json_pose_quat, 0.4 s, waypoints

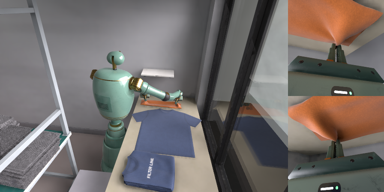R 613 -474 843, 55 20 -81, -33 94 0, 4. L 500 -105 842, 54 19 -82, -34 94 -1, 6. Base. Camera -1182 -943 1877, 79 40 -47, 46 -89 1
{"right": {"position": [0.613, -0.474, 0.843], "rotation": [0.301, -0.159, 0.939, 0.053], "gripper": 0.004}, "left": {"position": [0.500, -0.105, 0.842], "rotation": [0.297, -0.166, 0.939, 0.049], "gripper": 0.006}, "base": [0.000, 0.000, 0.000]}

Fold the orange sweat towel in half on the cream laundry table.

{"right": {"position": [0.618, -0.473, 0.836], "rotation": [0.301, -0.159, 0.939, 0.052], "gripper": 0.000}, "left": {"position": [0.508, -0.101, 0.835], "rotation": [0.297, -0.166, 0.939, 0.050], "gripper": 0.007}}
